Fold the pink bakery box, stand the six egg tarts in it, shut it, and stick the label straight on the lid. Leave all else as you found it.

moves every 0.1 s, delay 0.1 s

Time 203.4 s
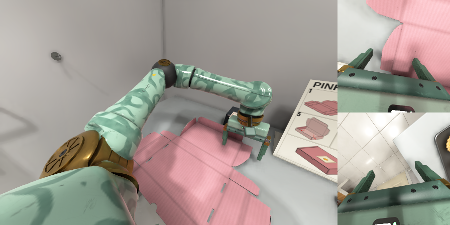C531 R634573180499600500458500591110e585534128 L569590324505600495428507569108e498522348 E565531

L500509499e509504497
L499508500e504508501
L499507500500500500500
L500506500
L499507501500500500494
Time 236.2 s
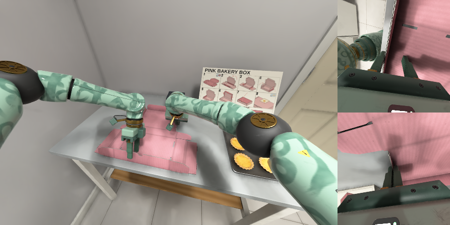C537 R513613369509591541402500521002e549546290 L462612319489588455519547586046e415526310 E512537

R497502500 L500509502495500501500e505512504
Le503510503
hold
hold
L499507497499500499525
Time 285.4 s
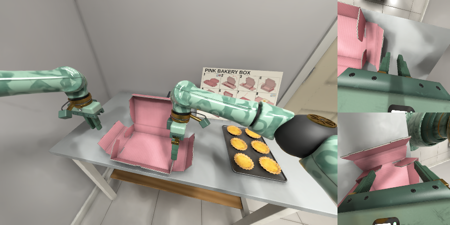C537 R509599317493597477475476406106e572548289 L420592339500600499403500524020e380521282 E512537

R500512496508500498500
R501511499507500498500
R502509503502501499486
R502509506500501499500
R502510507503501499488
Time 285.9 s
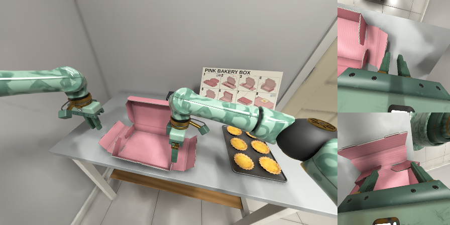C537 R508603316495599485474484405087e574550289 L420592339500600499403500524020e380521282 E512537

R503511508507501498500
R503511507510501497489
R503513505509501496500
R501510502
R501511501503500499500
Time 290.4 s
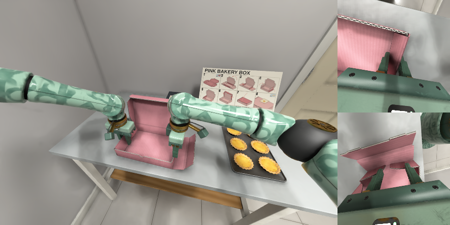C537 R509605320498600498471497404059e575550289 L449614335500600499403500525023e399521300 E512537

L496500502499500500490
L497500502500500500490
L498500502500500500491
L498499502500500499492
L499499502500501500493
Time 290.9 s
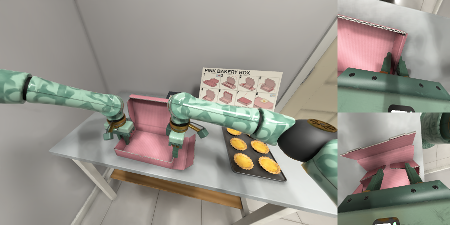C537 R509605320498600498471497404059e575550289 L448614335500600499403500525014e398521300 E512537

L500500501500501500494
L500500501500500500495
L501500501500500499495
L501500501500500499495
hold
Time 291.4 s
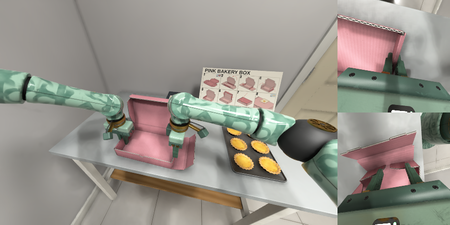C537 R509605320498600497472497404059e575550288 L448614336500600499403500525009e398521300 E512537

hold
hold
hold
hold
hold
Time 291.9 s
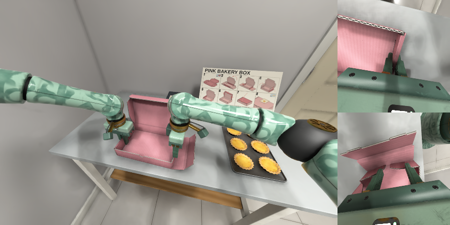C537 R509605320498600497472497404059e575550288 L448614336499600499403499525008e399521300 E512537

L501499500500500499507
hold
L501503501
L501507501
hold
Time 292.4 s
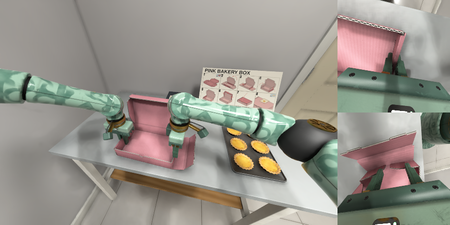C537 R509605320498600498472497404059e575550288 L448614336499600499403500525009e398521300 E512537

hold
L501504500500500499521
hold
hold
L499498501
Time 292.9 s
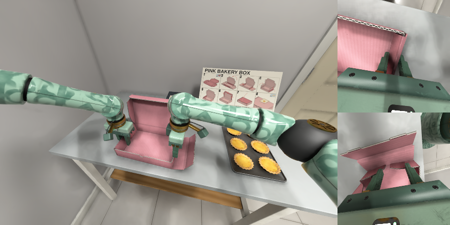C537 R509605320498600498472497404060e575550288 L448615336500600499403501525030e398522300 E512537

L500485501
L500472501
L500465501
L500466500e497486491
L500478500e499492495
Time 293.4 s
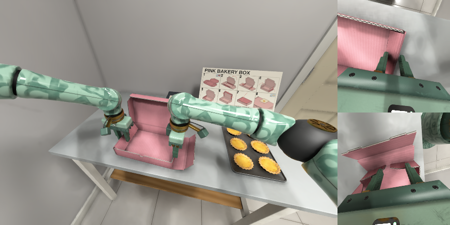C537 R509605320498600498472497404060e575550288 L448606336501600500403501525030e397517297 E512537

L501491500e500499499
Le501501501
hold
hold
hold
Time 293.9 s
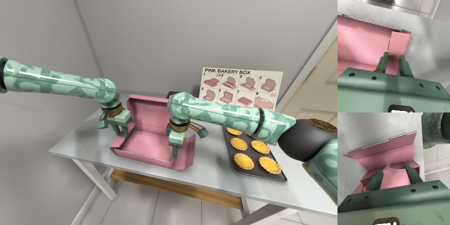C537 R509605320498600499472498404060e575550288 L448600335500600499403501525030e396515295 E512537

L500501502
hold
hold
hold
L486488504500500500493
L471477508500500500490
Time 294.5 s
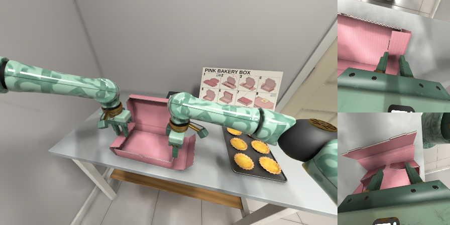C537 R509605320498600499472498404060e575550288 L448600336501600499403501525030e396515295 E512537

L462478510
L459488511499500501500
L457497512
L458501511e482514488
L472502507e487511491
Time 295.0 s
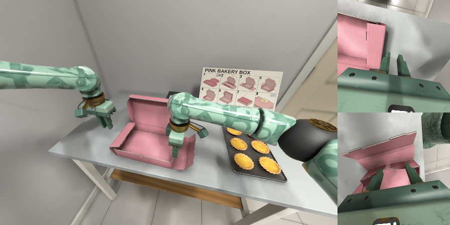C537 R509605320498600499472498404060e575550288 L430592341501600499403501525020e387516287 E512537

L489502503
hold
hold
L502512500
L503524500
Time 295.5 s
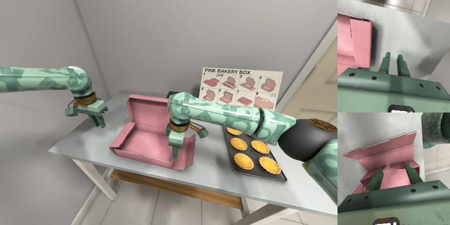C537 R509605320498600499471498404060e575550288 L423593342500600499403500525020e384519285 E512537

L504530499
L505527499500500499516
L512516497499500495500
L520504495498500490521
L526497494497500485500
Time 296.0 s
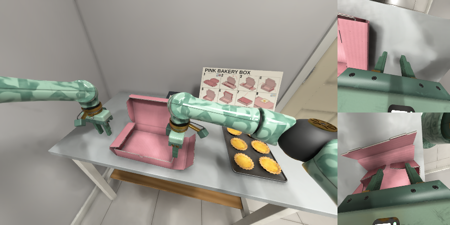C537 R509605320498600498471498404060e575550288 L426604341502600498403503525036e385522288 E512537

L527495494495500482514
L526498494495500481500
L525501494496500482500
L523502494497500487500
L521502495
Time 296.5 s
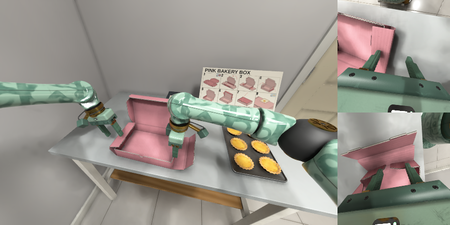C537 R509605320498600499471498404060e575550288 L439603338531595491408533523069e383527287 E512537

L514501498
hold
hold
hold
L508502498500500500487
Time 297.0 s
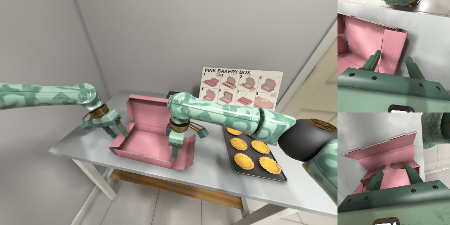C537 R509605320498600499471498404060e575550288 L445604336536593490410538523069e384527289 E512537

L515503496500500500475e504501505
L515503497500500502500
L511505498501500504500
L509507498503501512500
L506509499504501519500
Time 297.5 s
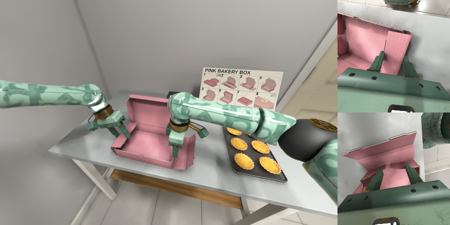C537 R509605320499600499471498404060e575550289 L449604335532594491409534523049e386526291 E512537

L505509499505501522492
L502509500505501520490
L500511500503501512490e521493512
L499514500e507505507
L498517501499501500500e500511505
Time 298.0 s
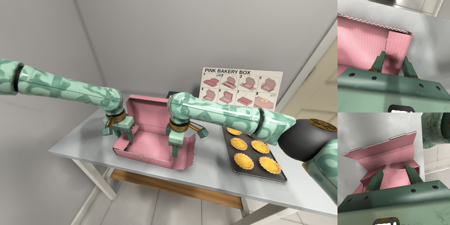C537 R509605320498600499471498404060e575550289 L450608335500600500403500525044e400515299 E512537

L498517501499501500490
L498510501499501500490
L497503501500500500490
L497501501500500500490
L498500501500500500490
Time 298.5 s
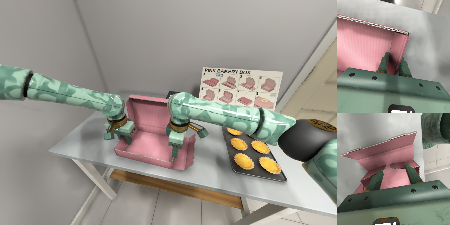C537 R509605320498600498471498404060e575550288 L449613335500600499403500525024e400519300 E512537

L498500501499500500490
L498500501499501500492
L499500500500501500493
L500500500500500500494
L501500500500500500495
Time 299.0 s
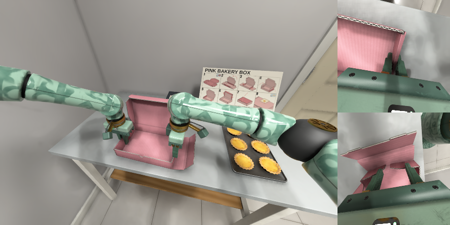C537 R509605320498600498471498404060e575550288 L448613336500600499403500525010e399519299 E512537

L501500500499500500495
hold
hold
hold
hold
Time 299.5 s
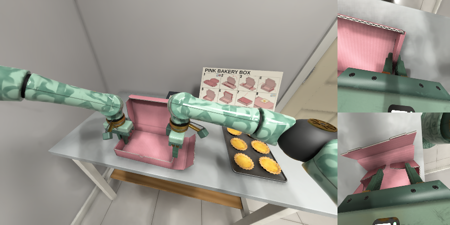C537 R509605320498600498472498404060e575550288 L448613336499600499403500525008e400519299 E512537

L502499500500501499507
L502500500
L501503500
L501506500
L501507500
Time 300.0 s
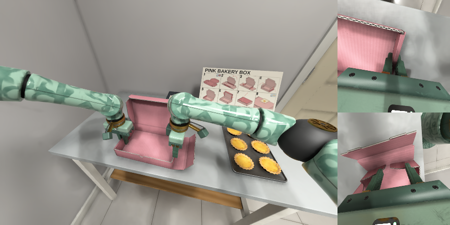C537 R509605320498600498472498404060e575550288 L448614336500600499403500525009e399519299 E512537

hold
hold
hold
L501505500499500500521
L501504500
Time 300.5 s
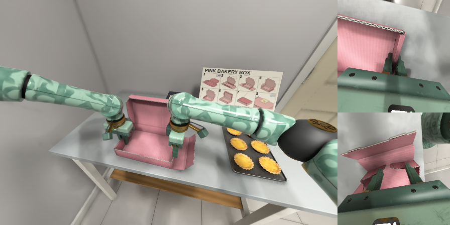C537 R509605320498600498472498404060e575550289 L448614336500600500403500525009e399519300 E512537

hold
L500497501
L500485501
L500472501
L500464501
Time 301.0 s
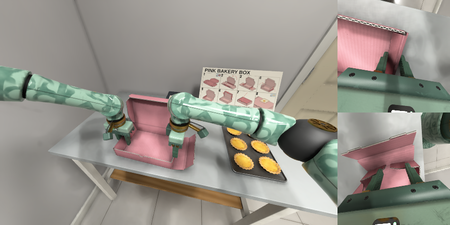C537 R509605320498600498472497404060e575550288 L448613335500600499403500525031e399518299 E512537

L500466500
L500478500
hold
hold
hold
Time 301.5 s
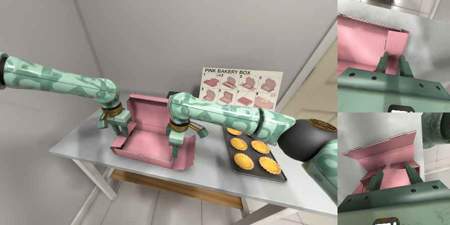C537 R509605320498600498472498404060e575550288 L448600335500600499403500525030e398512295 E512537

L486488504500500500493e487502491
L472476508500500500490
L462478510
L459488511
L457496512
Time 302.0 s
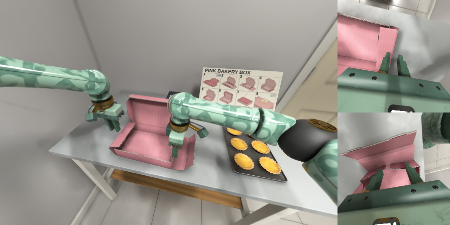C537 R509605320498600498472498404061e575550288 L439593338500600499403500525020e392512290 E512537

L458500512
L472503507
hold
L499500501
hold
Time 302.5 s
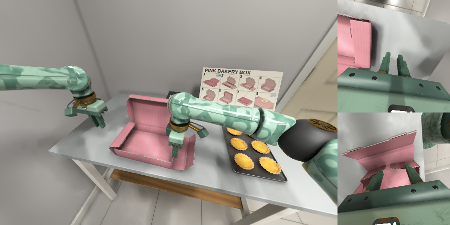C537 R509605320498600498472498404061e575550288 L423592342501600499403501525020e385516285 E512537

hold
L502512500
L503524500e500511506
L504530499
L505528498500500499515
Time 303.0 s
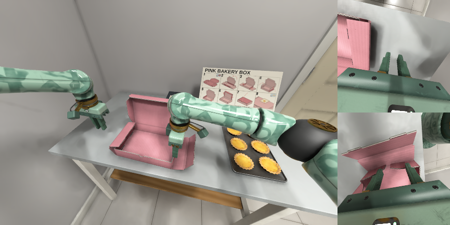C537 R509605320498600498471498404061e575550288 L424597342500600499403500525020e385518286 E512537

L513517497499500495500
L520505495498500490521
L525497494496500485500
L526495493495500482514
L526497494495500481500
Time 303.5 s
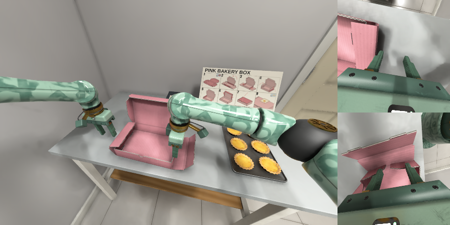C537 R509605320498600498471498404061e575550288 L431604340512599496404513525055e385522288 E512537

L526500495496500482500
L524503495497500488500
L522503495498500494500
L514501496
hold
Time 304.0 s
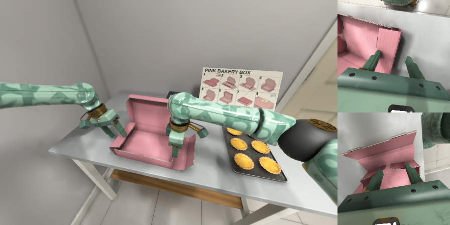C537 R509605320498600498472498404060e575550288 L444604336536593489410537523069e384526288 E512537

hold
hold
hold
L508502499500500500487
L515503497500500500475
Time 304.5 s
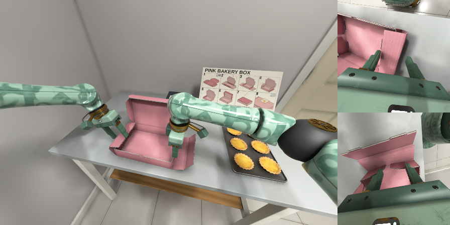C537 R509605320498600498471498404060e575550288 L445604336536593489410538523069e384526289 E512537

L516503497501500502500
L512504498501500505500e508496507
L509507498503500512500
L506509499504500519500
L505509499505501522492
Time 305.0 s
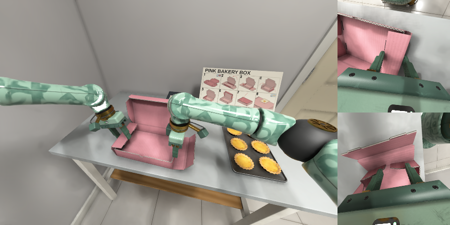C537 R509605320499600498471498404060e575550289 L450605335527596492407528523048e389523292 E512537

L504508500505501520490
L501511500503501512490
L499514501
L498517501
L498515501499501499490
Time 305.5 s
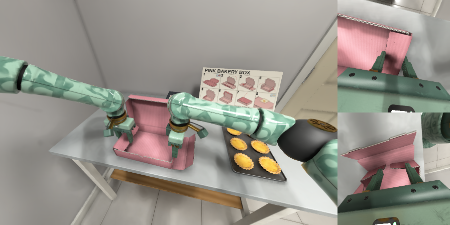C537 R509605320498600498471498404060e575550289 L450609335500600500403500524041e402514299 E512537

L498510501499501500490
L498504501500500500490
L498501501500500500490
L499500500499500500490
L499500500499501500490
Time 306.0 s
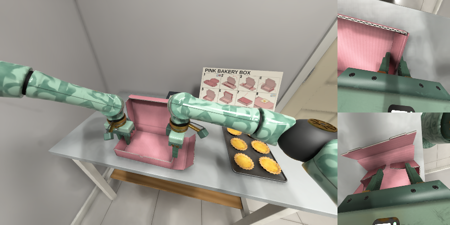C537 R509605320498600498471498404060e575550288 L449613335500600500403500525020e402516300 E512537

L500500500500501500492
L500500500500500499493
L501500500500500499494
L502500500499500500495
L502500500499500500495
